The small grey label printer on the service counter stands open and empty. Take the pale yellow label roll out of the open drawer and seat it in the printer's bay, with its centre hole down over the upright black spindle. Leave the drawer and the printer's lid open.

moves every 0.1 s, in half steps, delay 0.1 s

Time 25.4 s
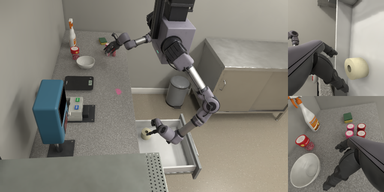C542 R450748651436568465485534593096t515488623i526605624m505606625r484606622l460602603e557707681 L551795492436571528461501408094t515509624i525401627m505398625r489460566l473463559e622703470

hold
hold
L494514502
L490532503
L484546506
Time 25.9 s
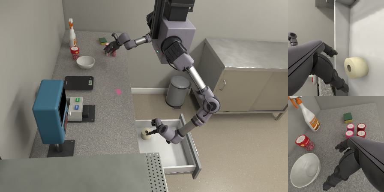C542 R450748651436568465485534593096t515488623i526605624m505606625r484606622l460602603e557707681 L550796492436571528460500408094t515509624i525401627m505398625r489460566l473463559e622704471

L484550506
L484550506
L487546506
L488538505
L491528502
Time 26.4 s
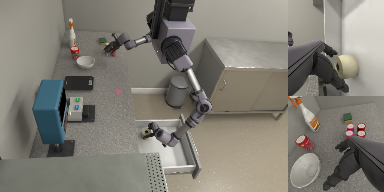C542 R450748651436568465485534593096t515488623i526605624m505606625r484606622l460602603e557707680 L546808494435571528460500408094t515509624i525401627m505398625r489460566l473463559e615715478

L496514501
hold
hold
hold
Lt500498500m500502500
Lt500494500i500500499m500505500
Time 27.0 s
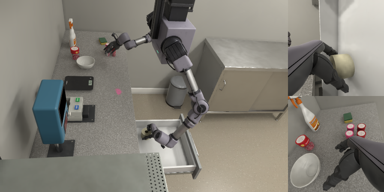C542 R450748651436568465485534593096t515488623i526605624m505606625r484606622l460602603e557707681 L545812494435571528460500408094t515509624i525401627m505398625r489460566l473463559e612718479

Lt500492500i500503499m500508500
Lt499490500i500505499m500510500
Lt499490500i500504498m500511500
Lt500490500i500505499m500511500
Lt500495500i499507500m500505500
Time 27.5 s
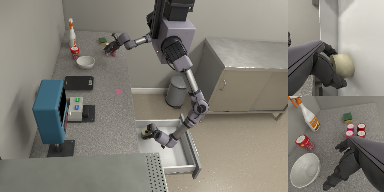C542 R450748651436568465485534593096t515488623i526605624m505606625r484606622l460602603e557707681 L545812494436571528460500408072t515496624i525408626m505410625r489460566l473463559e612718479

Lt500501500i499510500m500499500
Lt500497500i500499500m500502500
Lt501491500i500499500m500504499r500500498l500500499
Lt501489500r500500497l500500497
Lt500491500i500503500r500500497
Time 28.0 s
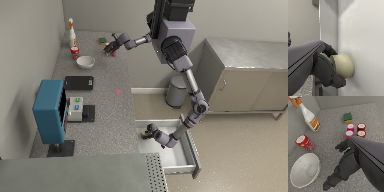C542 R450748651436568465485534593096t515488623i526605624m505606625r484606622l460602603e557707681 L545812494436571528460500408068t515495624i524411626m505412625r489460565l473463559e612718479

Li500504500m500505500r500500497l500500498
Lt500493500m500506500r500500497l500500498
Lr500500497l500500498
L500498500
L504480502i500503500r500499498l500499498
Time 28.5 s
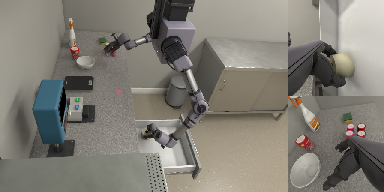C542 R450748651436568465485534593096t515488623i526605624m505606625r484606622l460602603e557707681 L545812494436571528460500408067t515494624i524411625m505412625r489460560l473463555e612718479

L510456505
L513428510
L512406514r500499499l500499499
L502394517
L490388519
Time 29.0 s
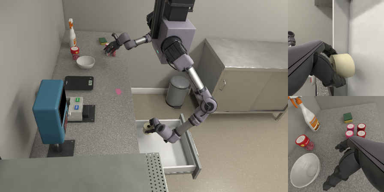C542 R450748651436568465485534593096t515488623i526605624m505606625r484606622l460602603e557707681 L548796497436572528460500408067t515494624i524412625m505412625r488458558l473461552e620708474

L474390519
L462394520
L449402520501496502500
L436408518501492502500
L424422515501490502500
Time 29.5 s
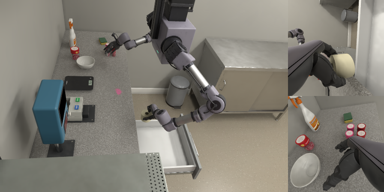C542 R450748651436568465485534593096t515488623i526605624m505606625r484606622l460602603e557707681 L539769501435572526462500408067t515494624i524412625m505412625r488458558l472461552e622690457

L414430513501490502500
L407438511501490502500
L403444510501488502500
L396452508501486502500
L393460507501486502500
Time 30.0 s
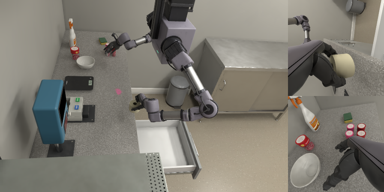C542 R450748651436568465485534593096t515488623i526605624m505606625r484606622l460602603e557707680 L516753504433571520471500404067t515494624i524412625m505412625r488458558l472461552e612693449

L390466504501486502500
L390470504500486500500
L391476502500486500500
L389478500500486500500
L388482499500486500500
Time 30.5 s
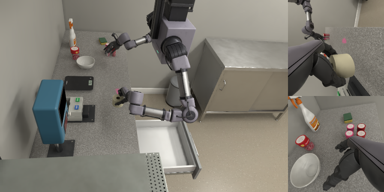C542 R450748651436568465485534593096t515488623i526605624m505606625r484606622l460602603e557707680 L487745504431571512483500402067t515494624i524412625m505412625r488458558l472461552e593718461

L390486497500486500500
L390488497500486500500
L387490497500484500500
L388492496498486501500
L390496494498486501500
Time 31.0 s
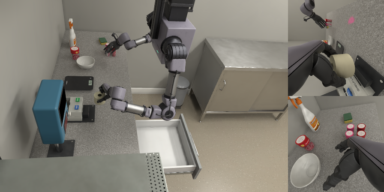C542 R450748651436568465485534593096t515488623i526605624m505606625r484606622l460602603e557707680 L458742503430571504495501400067t515494624i524412625m505412625r488458558l472461552e564732475

L390498494500488500500
L388498493500488500500
L387500491498488501500
L389502490498488501500
L390504492498492501500
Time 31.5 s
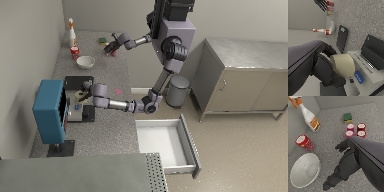C542 R450748651436568465485534593096t515488623i526605624m505606625r484606622l460602603e557707680 L430742501430571496505500400067t515494624i524412625m505412625r488458558l472461552e538730484

L397504491500494503500
L409506489
L423506490
L441504493498498501500
L457504492
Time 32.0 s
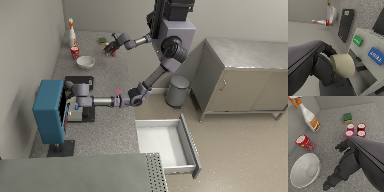C542 R450748651436568465485534593096t515488623i526605624m505606625r484606622l460602603e557707680 L406743499430571495508501400067t515494624i524412625m505412625r488458558l472461552e517721487

L479504494
L492502497
hold
hold
hold
hold
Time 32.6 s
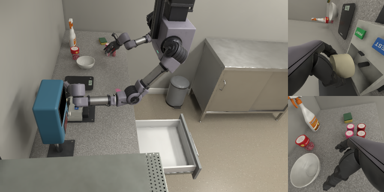C542 R450748651436568465485534593096t515488623i526605624m505606625r484606622l460602603e557707681 L401743498430571494509500400067t515494624i524412625m505412625r488458558l472461552e512717487

L502500499
hold
hold
Lt499492500
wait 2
L492514497
L485532495
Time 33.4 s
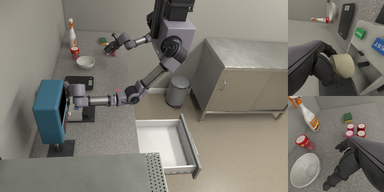C542 R450748651436568465485534593096t515488623i526605624m505606625r484606622l460602603e557707681 L402743498430571494509500400067t514494624i524412625m505412625r488458558l472461552e512717487

L483542496500502500500
L489544496
L494540500
L497534500
L500528500
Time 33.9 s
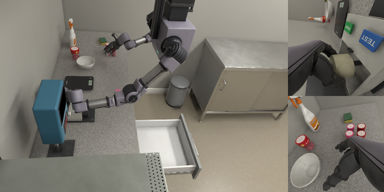C542 R450748651436568465485534593096t515488623i526605624m505606625r484606622l460602603e557707680 L399754497430571494508500400067t514494624i524412625m505412625r488458558l472461552e509715487

L502524499
L502524499
L500524500
L500524500
L500522500
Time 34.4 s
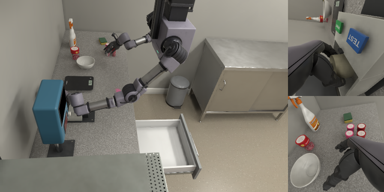C542 R450748651436568465485534593096t515488623i526605624m505606625r484606622l460602603e557707681 L399761497430571494508500400067t514494624i524412625m505412625r488458558l472461552e508715488

L500522500
L500522500
L500520500
L500518500
L500510500
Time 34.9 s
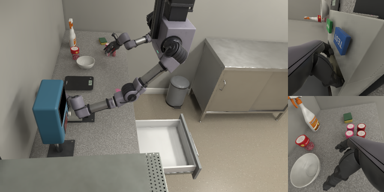C542 R450748651436568465485534593096t515488623i526605624m505606625r484606622l460602603e557707681 L399766497429571494508500400067t514494624i524412625m505412625r488458558l472461552e507714488

hold
Lt502492500
hold
L500504500t501494500i500502500m500504499
Lt500498500i500501500m500501500
Lt499500500i500499500m500499500
Lt500501500
Li500499500m500499500
Lt501501500i500499500m500499500
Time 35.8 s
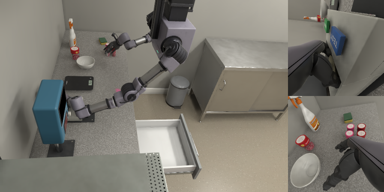C542 R450748651436568465485534593096t515488623i526605624m505606625r484606622l460602603e557707681 L399767497429571494508500400069t513495624i524410625m505411625r488458558l472461552e507713488

Lt500503500i500497500m500497500
Lt501507500i501494500m500494500r500501502l500501502
Lt501506500i500496500m500495500r500501505l500501504
Lt501503500m500498500r500501506l500501505
L500496500r500501505l500501504
L500480500r500501503l500501503
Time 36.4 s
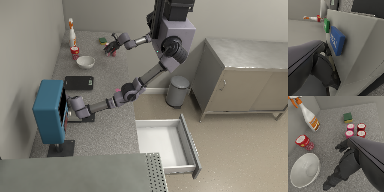C542 R450748651436568465485534593096t515488623i526605624m505606625r484606622l460602603e557707681 L399767497429571494508500400081t515501624i525405625m505405625r489460563l473462557e507713488

L500460500r500500502l500500502
L500436500
L503420500
L515416505
L529420515
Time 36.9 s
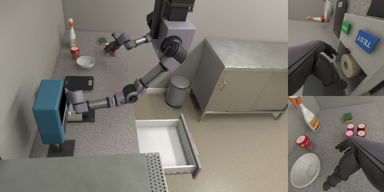C542 R450748651436568465485534593096t515488623i526605624m505606625r484606622l460602603e557707681 L399753497429571494509500400081t515501624i525405625m505405625r489460566l473462559e509715488

L548438525
L559454529
L563470530
L556482528
L542490522
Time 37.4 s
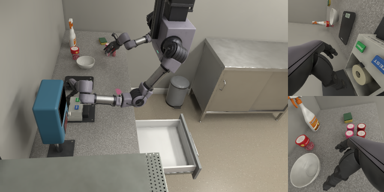C542 R450748651436568465485534593096t515488623i526605624m505606625r484606622l460602603e557707681 L412740503429571493509500400081t515501624i525405625m505405625r489460566l473462559e520723489

L530494516
L516496510
hold
hold
hold
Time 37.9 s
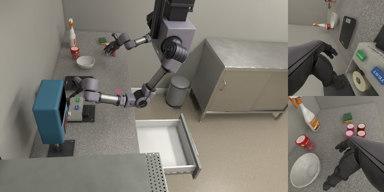C542 R450748651436568465485534593096t515488623i526605624m505606625r484606622l460602603e557707681 L418738507429571494509500400081t515501624i525405625m505405625r489460566l473462559e525727491

hold
hold
hold
hold
hold
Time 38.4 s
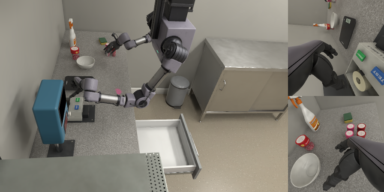C542 R450748651436568465485534593096t515488623i526605624m505606625r484606622l460602603e557707681 L418739506429571494508500400081t515501624i525405625m505405625r489460566l473462559e525727491

hold
hold
hold
hold
hold
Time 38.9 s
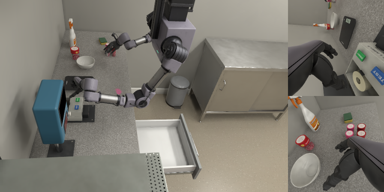C542 R450748651436568465485534593096t515488623i526605624m505606625r484606622l460602603e557707681 L418739506429571494508500400081t515501624i525405625m505405625r489460566l473462559e525727491

done
